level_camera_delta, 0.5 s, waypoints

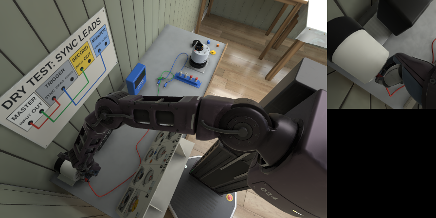R -294 815 113, -33 71 -62, 32 70 64, 7, tips 11 29 105, 18 49 105, 4 49 105, -9 36 47, -18 35 43. Base. Camera 1644, 4 87 49, 100 -5 0

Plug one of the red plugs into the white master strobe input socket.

R494500503500500500493t503520493i500489496m500491495r500500500l500500500 B500500500
